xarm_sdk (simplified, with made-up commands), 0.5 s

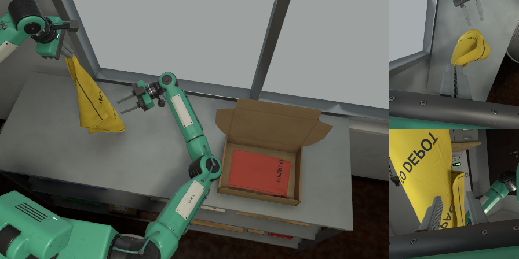R 633 -20 328, -52 83 -21, -84 -54 -1, 39. L 623 85 637, 26 -10 -96, -97 -2 -26, 2. Base. Camera 9 -415 1457, 45 7 -89, 16 -99 0
right.set_servo_cartesian([632.7, -19.7, 327.5, -177.3, 77.9, -54.9])
right.set_gripper_position(304)
left.set_servo_cartesian([623.2, 85.1, 636.8, -165.0, -5.8, -90.3])
left.set_gripper_position(15)
base.move(0.0, 0.0, 0.0)

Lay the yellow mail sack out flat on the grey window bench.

right.set_servo_cartesian([616.7, -1.9, 323.1, -177.5, 78.0, -53.3])
right.set_gripper_position(266)
left.set_servo_cartesian([623.0, 85.1, 637.1, -165.0, -5.8, -90.2])
left.set_gripper_position(32)
